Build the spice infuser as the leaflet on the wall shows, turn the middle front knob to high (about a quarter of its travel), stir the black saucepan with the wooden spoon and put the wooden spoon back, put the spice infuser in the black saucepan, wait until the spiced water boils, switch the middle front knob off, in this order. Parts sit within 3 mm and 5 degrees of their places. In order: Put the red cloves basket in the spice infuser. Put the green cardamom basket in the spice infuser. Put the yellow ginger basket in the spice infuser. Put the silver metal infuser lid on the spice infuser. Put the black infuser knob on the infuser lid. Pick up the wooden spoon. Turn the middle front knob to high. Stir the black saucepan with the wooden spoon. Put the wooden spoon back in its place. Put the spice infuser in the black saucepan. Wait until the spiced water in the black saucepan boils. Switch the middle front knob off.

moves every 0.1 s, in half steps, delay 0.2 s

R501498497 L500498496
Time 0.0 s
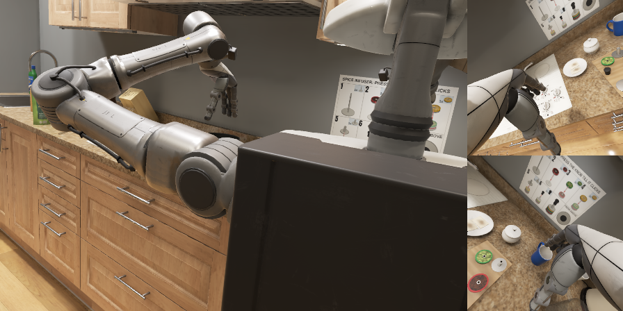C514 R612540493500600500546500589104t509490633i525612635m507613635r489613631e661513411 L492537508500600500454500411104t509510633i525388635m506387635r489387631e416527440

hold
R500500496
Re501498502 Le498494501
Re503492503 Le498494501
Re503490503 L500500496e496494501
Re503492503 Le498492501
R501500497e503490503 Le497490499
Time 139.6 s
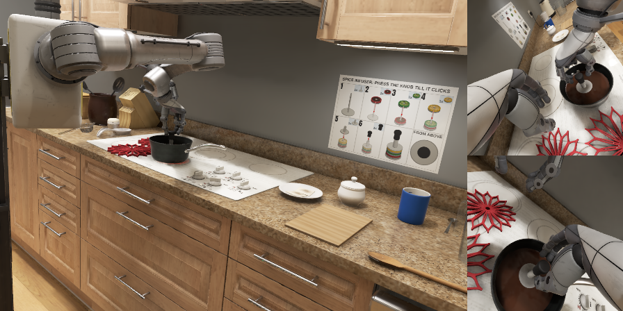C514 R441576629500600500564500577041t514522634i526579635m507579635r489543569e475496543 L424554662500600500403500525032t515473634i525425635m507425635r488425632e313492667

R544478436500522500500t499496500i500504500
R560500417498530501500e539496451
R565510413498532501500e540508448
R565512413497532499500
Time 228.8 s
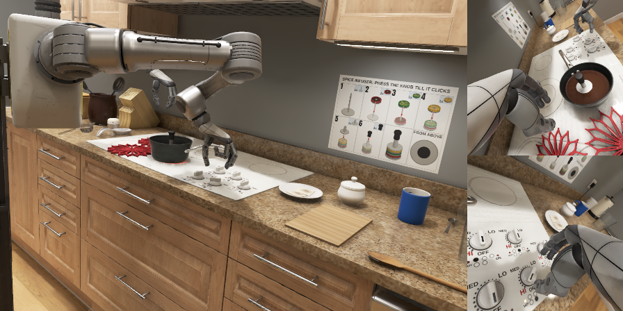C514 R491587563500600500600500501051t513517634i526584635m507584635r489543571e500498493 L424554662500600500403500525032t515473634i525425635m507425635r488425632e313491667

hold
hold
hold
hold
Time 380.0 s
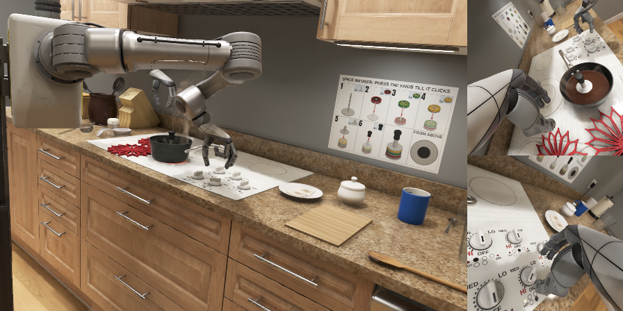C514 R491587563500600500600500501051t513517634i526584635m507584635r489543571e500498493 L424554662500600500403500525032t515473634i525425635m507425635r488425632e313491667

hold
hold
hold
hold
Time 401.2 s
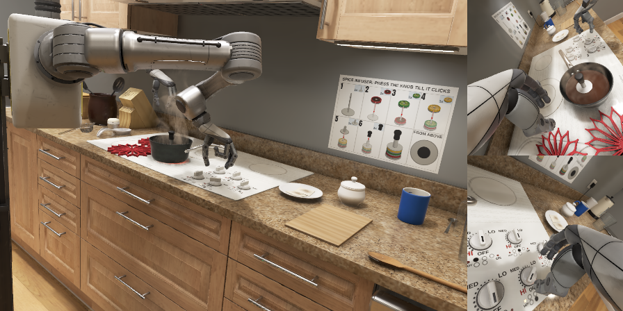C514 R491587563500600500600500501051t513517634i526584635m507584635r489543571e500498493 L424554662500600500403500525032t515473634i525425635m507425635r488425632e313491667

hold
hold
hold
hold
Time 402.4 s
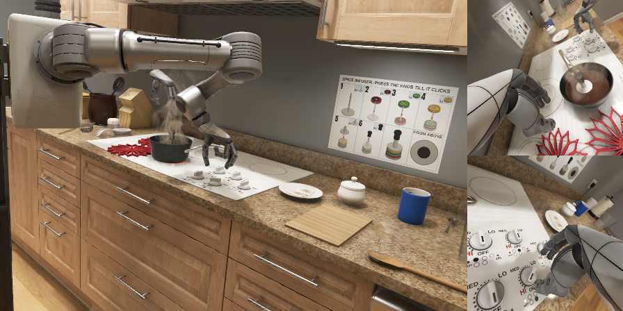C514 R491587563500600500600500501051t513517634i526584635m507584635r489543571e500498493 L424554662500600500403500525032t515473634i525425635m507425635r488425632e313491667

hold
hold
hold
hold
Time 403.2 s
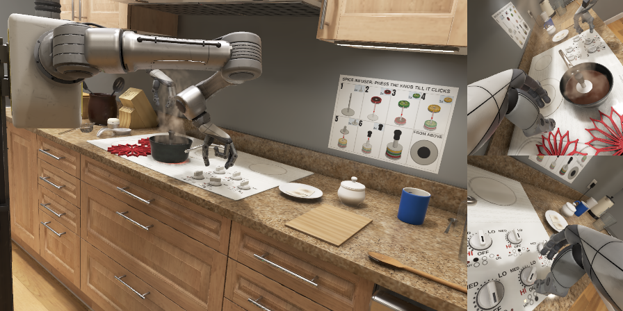C514 R491587563500600500600500501051t513517634i526584635m507584635r489543571e500498493 L424554662500600500403500525032t515473634i525425635m507425635r488425632e313491667

hold
hold
hold
hold
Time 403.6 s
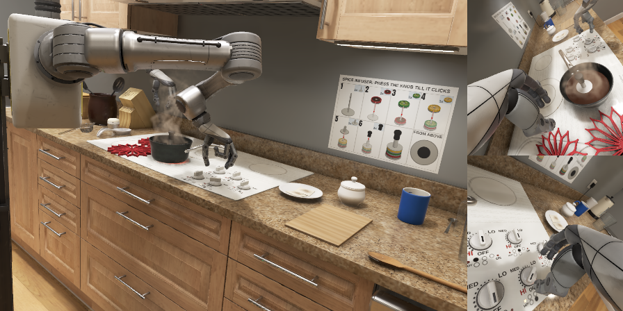C514 R491587563500600500600500501051t513517634i526584635m507584635r489543571e500498493 L424554662500600500403500525032t515473634i525425635m507425635r488425632e313491667

hold
hold
hold
hold
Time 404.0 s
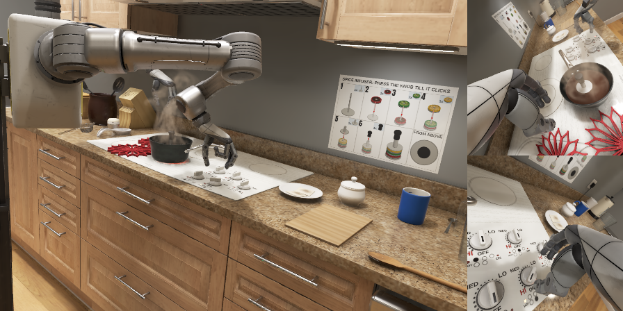C514 R491587563500600500600500501051t513517634i526584635m507584635r489543571e500498493 L424554662500600500403500525032t515473634i525425635m507425635r488425632e313491667

hold
hold
hold
hold
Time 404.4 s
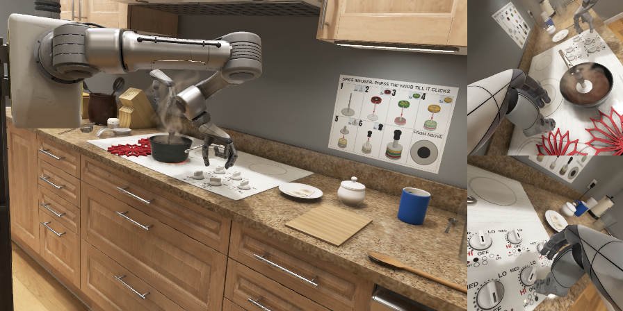C514 R491587563500600500600500501051t513517634i526584635m507584635r489543571e500498493 L424554662500600500403500525032t515473634i525425635m507425635r488425632e313491667

hold
hold
hold
hold
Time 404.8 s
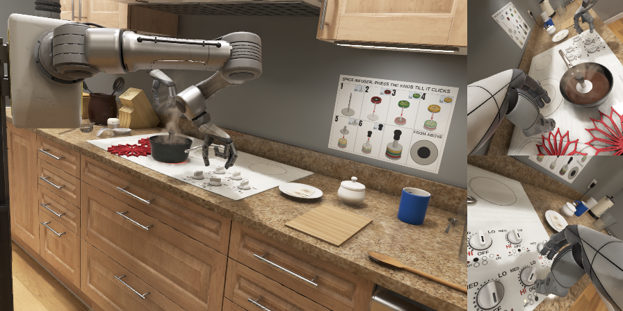C514 R491587563500600500600500501051t513517634i526584635m507584635r489543571e500498493 L424554662500600500403500525032t515473634i525425635m507425635r488425632e313491667

hold
hold
hold
hold
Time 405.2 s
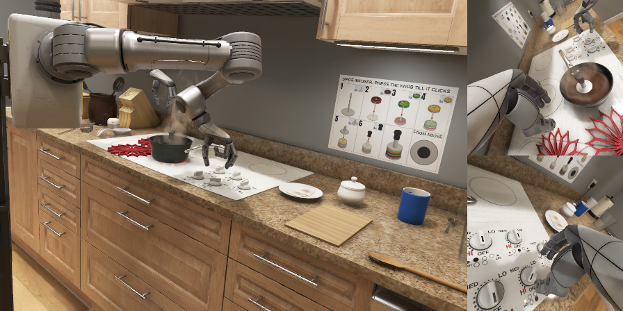C514 R491587563500600500600500501051t513517634i526584635m507584635r489543571e500498493 L424554662500600500403500525032t515473634i525425635m507425635r488425632e313491667

hold
hold
hold
hold
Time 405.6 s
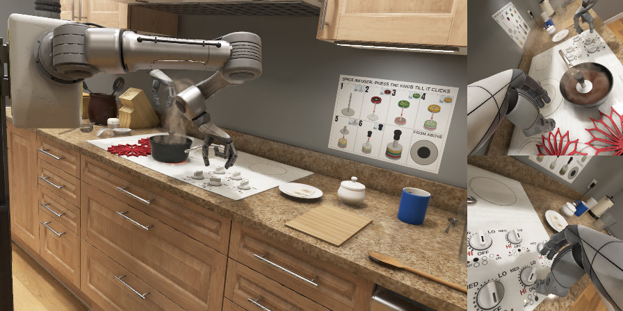C514 R491587563500600500600500501051t513517634i526584635m507584635r489543571e500498493 L424554662500600500403500525032t515473634i525425635m507425635r488425632e313491667

hold
hold
hold
hold
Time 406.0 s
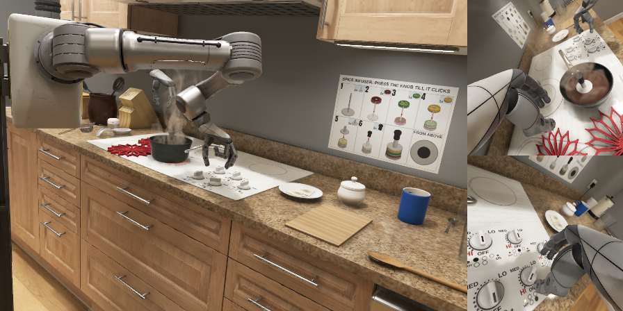C514 R491587563500600500600500501051t513517634i526584635m507584635r489543571e500498493 L424554662500600500403500525032t515473634i525425635m507425635r488425632e313491667

hold
hold
hold
hold
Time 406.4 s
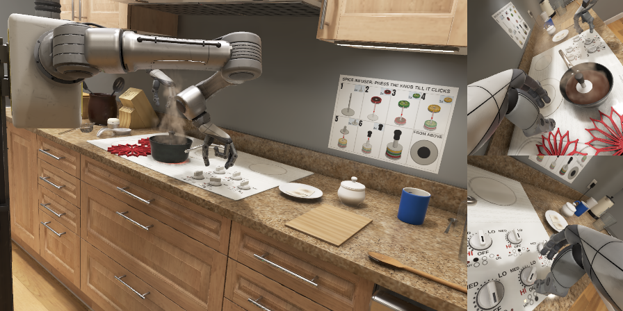C514 R491587563500600500600500501051t513517634i526584635m507584635r489543571e500498493 L424554662500600500403500525032t515473634i525425635m507425635r488425632e313491667

hold
hold
hold
hold
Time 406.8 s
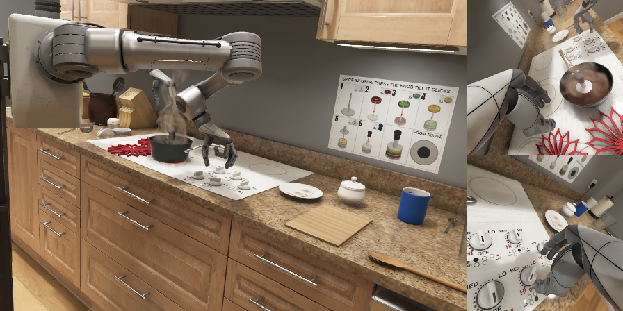C514 R491587563500600500600500501051t513517634i526584635m507584635r489543571e500498493 L424554662500600500403500525032t515473634i525425635m507425635r488425632e313491667

hold
hold
hold
hold
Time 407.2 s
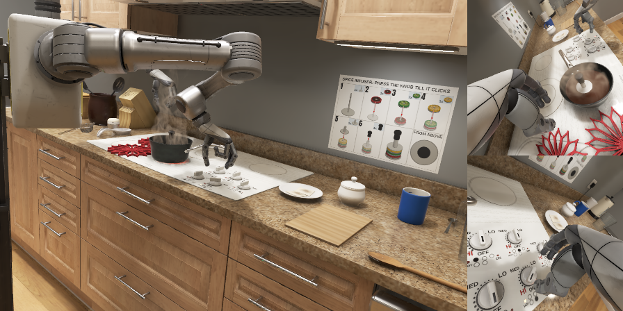C514 R491587563500600500600500501051t513517634i526584635m507584635r489543571e500498493 L424554662500600500403500525032t515473634i525425635m507425635r488425632e313491667

hold
hold
hold
hold
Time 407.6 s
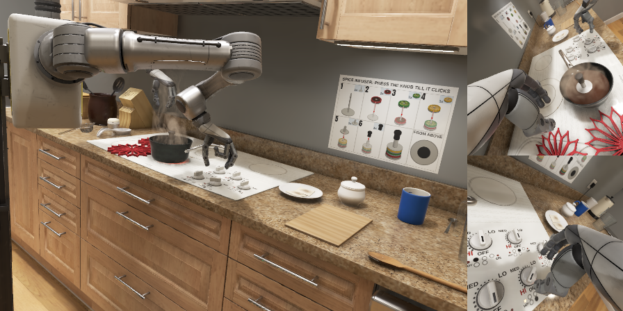C514 R491587563500600500600500501051t513517634i526584635m507584635r489543571e500498493 L424554662500600500403500525032t515473634i525425635m507425635r488425632e313491667

hold
hold
hold
hold
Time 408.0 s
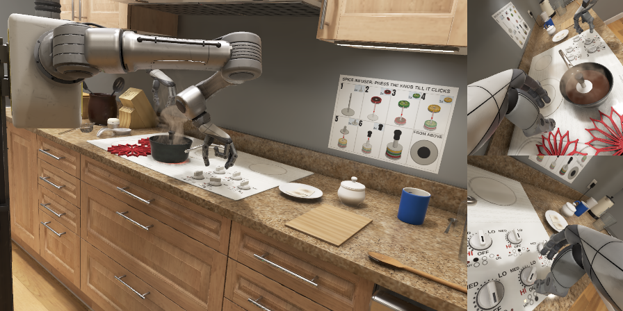C514 R491587563500600500600500501051t513517634i526584635m507584635r489543571e500498493 L424554662500600500403500525032t515473634i525425635m507425635r488425632e313491667

hold
hold
hold
hold
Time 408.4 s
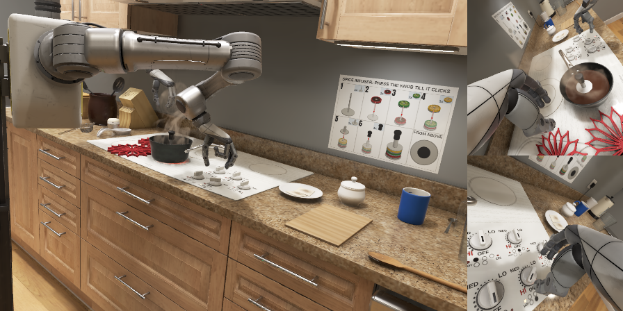C514 R491587563500600500600500501051t513517634i526584635m507584635r489543571e500498493 L424554662500600500403500525032t515473634i525425635m507425635r488425632e313491667

hold
hold
hold
hold
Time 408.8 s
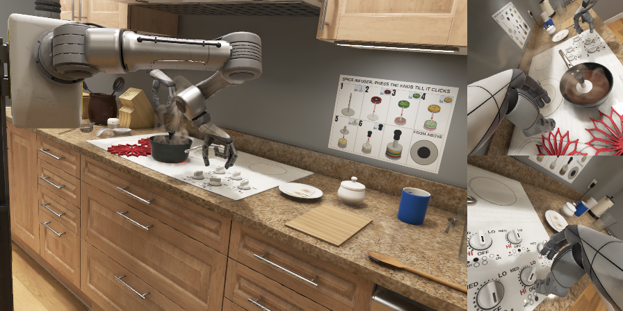C514 R491587563500600500600500501051t513517634i526584635m507584635r489543571e500498493 L424554662500600500403500525032t515473634i525425635m507425635r488425632e313491667

hold
hold
hold
hold
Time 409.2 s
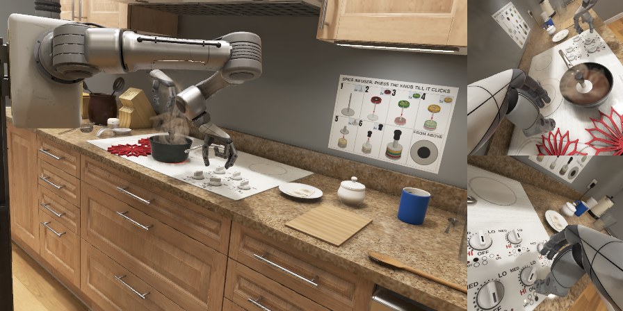C514 R491587563500600500600500501051t513517634i526584635m507584635r489543571e500498493 L424554662500600500403500525032t515473634i525425635m507425635r488425632e313491667

hold
hold
hold
hold
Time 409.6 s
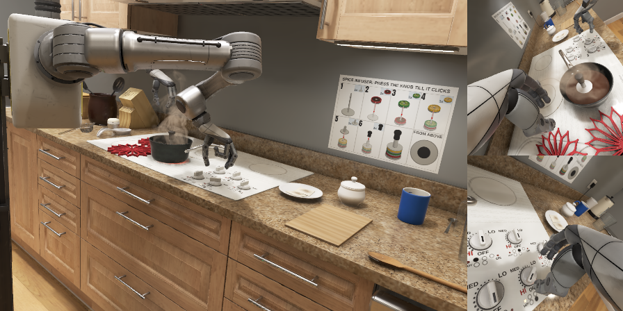C514 R491587563500600500600500501051t513517634i526584635m507584635r489543571e500498493 L424554662500600500403500525032t515473634i525425635m507425635r488425632e313491667

hold
hold
hold
hold
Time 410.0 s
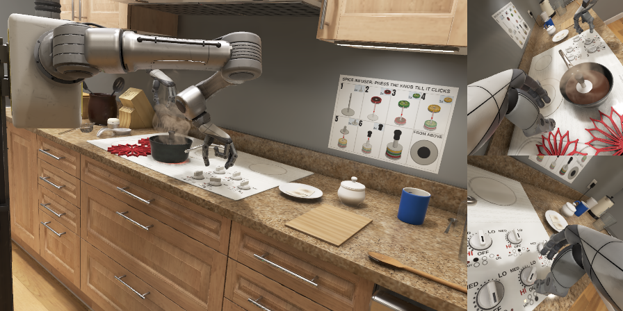C514 R491587563500600500600500501051t513517634i526584635m507584635r489543571e500498493 L424554662500600500403500525032t515473634i525425635m507425635r488425632e313491667

hold
hold
hold
hold
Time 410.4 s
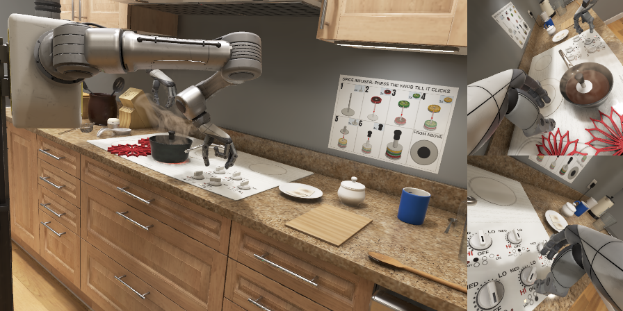C514 R491587563500600500600500501051t513517634i526584635m507584635r489543571e500498493 L424554662500600500403500525032t515473634i525425635m507425635r488425632e313491667

hold
hold
hold
hold
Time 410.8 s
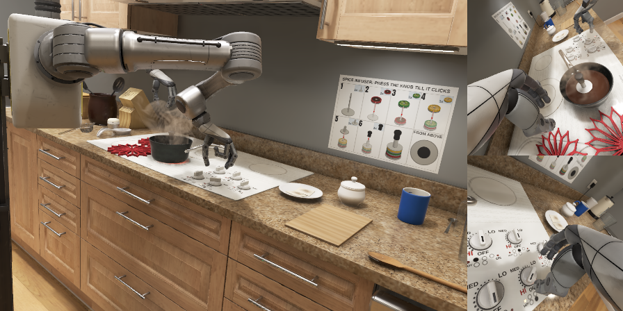C514 R491587563500600500600500501051t513517634i526584635m507584635r489543571e500498493 L424554662500600500403500525032t515473634i525425635m507425635r488425632e313491667

hold
hold
hold
hold
